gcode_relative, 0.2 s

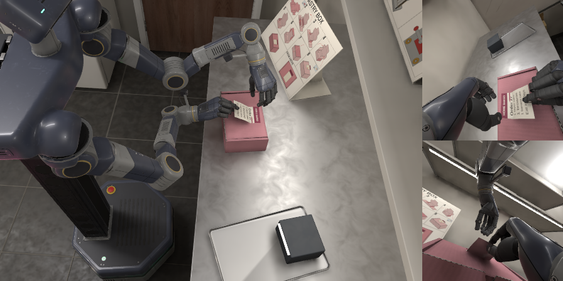R 535 135 120, 93 3 -37, 37 -14 92, 0, tips 16 42 124, 17 52 125, 6 45 63, -10 43 56, -22 42 51. L 612 150 157, -1 1 -100, -42 91 2, 33, tips 15 -23 124, 21 -71 125, 4 -71 125, -12 -72 121, -28 -74 109. Base. Camera 373 -672 1130, 5 55 -83, 100 -6 2

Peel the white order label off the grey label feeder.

T1 G91 G1 X5.4 Y0.2 Z11.3 A0.0 B1.0 C0.0 S0.0
T2 G91 G1 X4.2 Y10.0 Z17.5 A0.0 B0.0 C0.0 S33.9
